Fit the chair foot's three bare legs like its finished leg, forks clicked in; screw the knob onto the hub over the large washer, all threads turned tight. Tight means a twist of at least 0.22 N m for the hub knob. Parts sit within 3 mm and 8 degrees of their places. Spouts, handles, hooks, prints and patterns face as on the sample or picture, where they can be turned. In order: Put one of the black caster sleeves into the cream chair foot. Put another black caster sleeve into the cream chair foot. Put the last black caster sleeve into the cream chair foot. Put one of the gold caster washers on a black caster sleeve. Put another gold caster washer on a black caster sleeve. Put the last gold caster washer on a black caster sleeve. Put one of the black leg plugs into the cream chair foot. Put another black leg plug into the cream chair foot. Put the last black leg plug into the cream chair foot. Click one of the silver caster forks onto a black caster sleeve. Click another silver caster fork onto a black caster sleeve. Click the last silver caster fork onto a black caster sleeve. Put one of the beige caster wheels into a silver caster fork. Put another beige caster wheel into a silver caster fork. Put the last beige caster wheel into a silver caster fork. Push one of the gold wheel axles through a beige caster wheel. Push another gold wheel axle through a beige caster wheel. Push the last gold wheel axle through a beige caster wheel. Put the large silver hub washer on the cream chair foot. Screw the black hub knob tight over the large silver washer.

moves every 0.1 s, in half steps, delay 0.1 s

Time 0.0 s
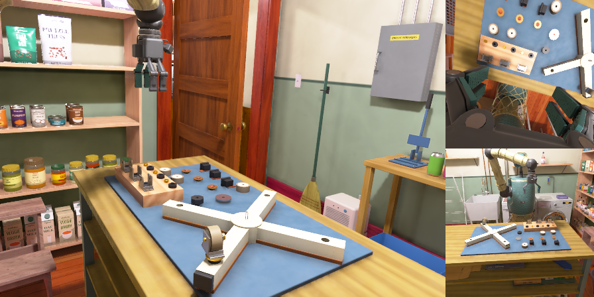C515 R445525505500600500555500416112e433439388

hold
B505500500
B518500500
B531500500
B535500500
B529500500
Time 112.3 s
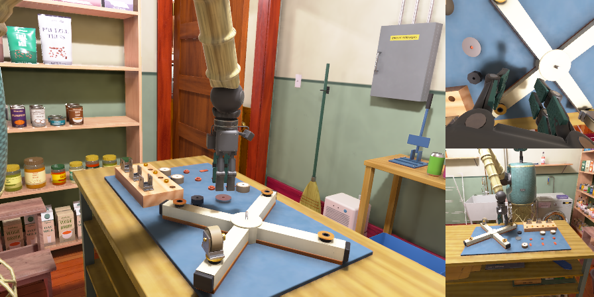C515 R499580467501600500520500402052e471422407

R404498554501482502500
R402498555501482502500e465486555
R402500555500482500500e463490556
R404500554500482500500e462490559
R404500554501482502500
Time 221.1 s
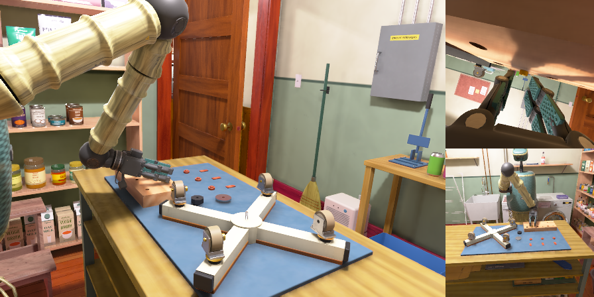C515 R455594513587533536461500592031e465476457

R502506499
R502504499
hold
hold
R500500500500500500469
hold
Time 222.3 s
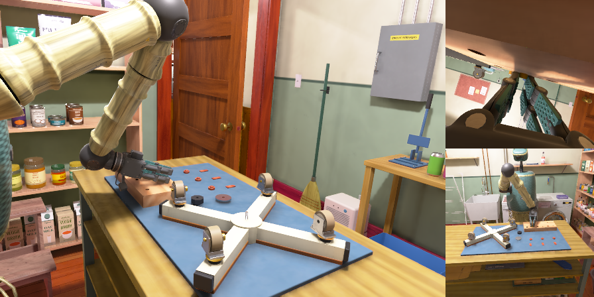C515 R456595512587533536461500592014e464476457

R500456500e498466474
R500444500e499458465
R504442498e499454461
R509448496499500503500e501456457
R524464486496502506500e514462446
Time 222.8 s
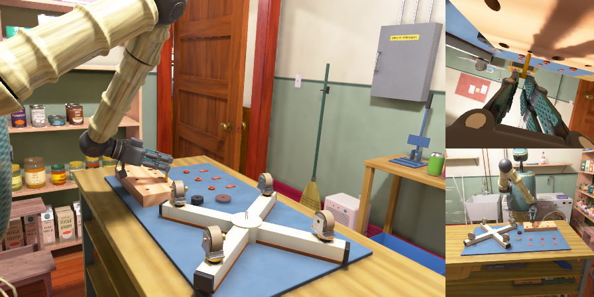C515 R456582512587534536461500592014e464464448

R542478477495500512500e530470425
R566488466492500520500e547470392
R583492455491500527500e555472366
R592494451490500529500e554478356
R593498450487500529500e547484355
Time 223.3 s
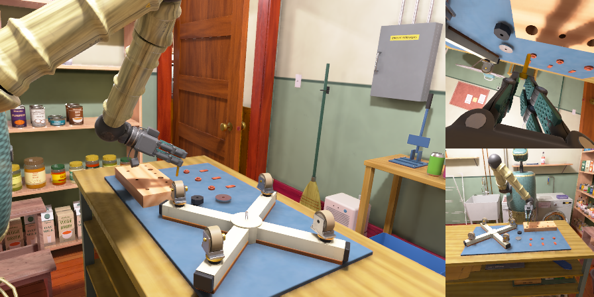C515 R472577504580550533462500592014e476457418

R598500450487500529500e536492360
R596500451488500530500e527496369
R597500453488500530500e518498382
R597502453488500530500e511500399
R596502455487500529500e508504416
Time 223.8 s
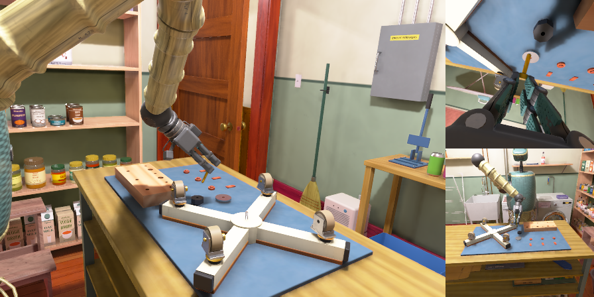C515 R499578490562574526462500592014e483456384

R597502457487500529500e508508429
R598502454487500529500e509516442
R598502454487500529500e516528446
R596504455488500530500e524542453
R597506453488500530500e529552459
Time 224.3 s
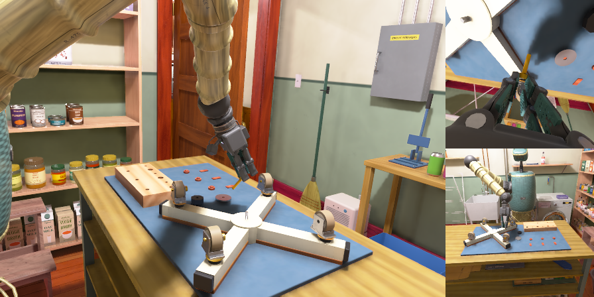C515 R526578478539591516462500592014e487463367

R597506453487500529500e532558469
R595504453487500529500e531560482
R594506452487500529500e530560494
R594508452487500529500e529560506
R592510451486500527500
